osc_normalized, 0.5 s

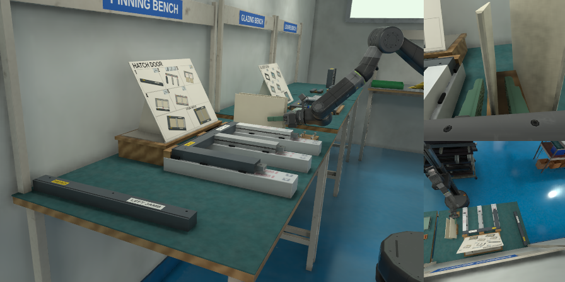R 824 249 874, 98 0 -17, 0 -100 -2, 28. Base. Camera 400 1771 1202, 41 -87 -28, -90 -44 4

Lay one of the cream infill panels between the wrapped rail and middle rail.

[0.003, 0.002, 0.003, 0.000, 0.000, 0.000, 0.99, 0.000, 0.000, 0.000]
